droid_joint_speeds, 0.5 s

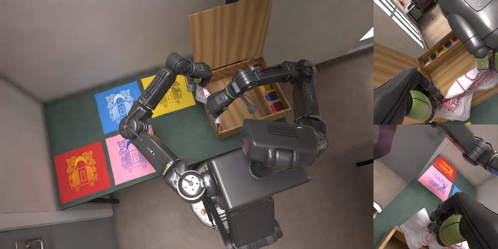R joints 81 29 -64 124 94 -75 2, 305 17 248, 0 -1 -100, -5 100 -1, 0, tips 18 40 122, 23 53 125, 5 45 124, -13 47 122, -27 49 109. L joints 82 29 -64 94 100 -79 -26, 459 20 249, 0 0 -100, -1 100 0, 0, tips 15 -40 122, 22 -49 125, 3 -44 124, -12 -47 122, -28 -49 110. Torso joints 412. Base. Camera -14 228 1194, 32 -8 -95, -32 -95 -3

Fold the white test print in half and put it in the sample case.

[0.02, -0.03, -0.01, 0.01, -0.02, 0.00, 0.03, 1.00, 0.000, 0.000, 0.000, 0.000, 0.000, 0.000, 0.000, 0.000, 0.000, 0.000, 0.000, 0.000, 0.000, 0.000, 0.000, -0.01, 0.02, 0.01, 0.03, 0.01, 0.00, 0.00, 1.00, 0.000, 0.000, 0.000, 0.000, 0.000, 0.000, 0.000, 0.000, 0.000, 0.000, 0.000, 0.000, 0.000, 0.000, 0.000, 0.000, 0.064, -0.163, 0.000]
